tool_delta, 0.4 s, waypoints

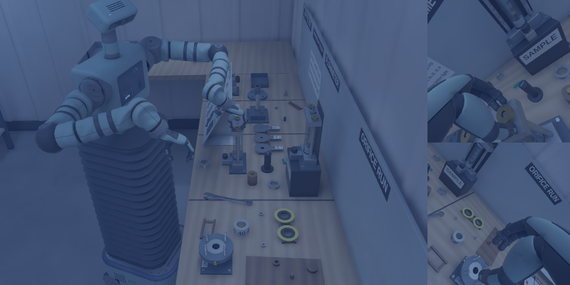R -142 765 1044, 0 100 0, 100 0 -5, 40, tips 12 13 104, 20 65 105, 5 66 105. L 63 922 1461, 0 100 -1, -97 0 -23, 29, tips 13 -18 105, 20 -60 105, 5 -60 106. Base. Camera 1148, -2 56 83, 100 4 0

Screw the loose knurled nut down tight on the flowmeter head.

R499500500500500500501t500499500i501500500m500500500 L500501500500500500490t500494500i500504500m501505500 B500500500
